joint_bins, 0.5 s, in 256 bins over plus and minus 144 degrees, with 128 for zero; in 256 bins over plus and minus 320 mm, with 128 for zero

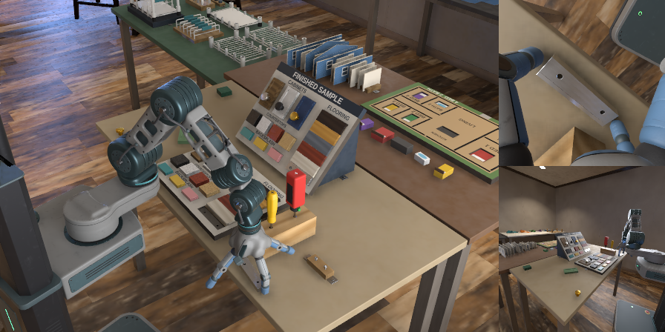R joints 1 79 31 113 -2 35 -150, 298 -365 20, 3 -1 -100, 33 94 0, 126, tips 0 -73 157, 124 0 138, 0 73 157, -124 0 138. Torso joints 575. Base. Camera -488 -1103 1137, 59 56 -58, 68 -73 -1

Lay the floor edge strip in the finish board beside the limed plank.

128 128 128 128 128 128 128 176 128 131 128 128 128 128 128 124 128 128 128 128 128 128 128 128
